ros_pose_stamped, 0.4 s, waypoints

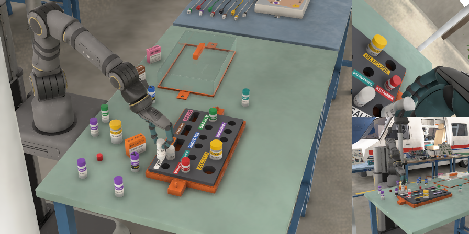R 512 -162 119, -1 0 -100, 98 -20 -1, 16, tips 13 24 104, 18 53 105, 3 53 105. Camera 1003 -1361 1120, -29 77 -58, 94 34 -1
pose: {position: {x: 0.5117, y: -0.1621, z: 0.1186}, orientation: {x: -0.775, y: -0.632, z: 0.002, w: 0.003}}
gripper: {position: 0.0164}
thumb: {thumb_x: 0.0130, thumb_y: 0.0239, thumb_z: 0.1041}
index: {index_x: 0.0182, index_y: 0.0526, index_z: 0.1047}
middle: {middle_x: 0.0034, middle_y: 0.0532, middle_z: 0.1052}

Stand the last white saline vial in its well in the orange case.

pose: {position: {x: 0.5238, y: -0.1561, z: 0.0943}, orientation: {x: -0.767, y: -0.642, z: -0.001, w: 0.000}}
gripper: {position: 0.0014}
thumb: {thumb_x: 0.0140, thumb_y: 0.0361, thumb_z: 0.1010}
index: {index_x: 0.0174, index_y: 0.0456, index_z: 0.1027}
middle: {middle_x: 0.0035, middle_y: 0.0473, middle_z: 0.1032}
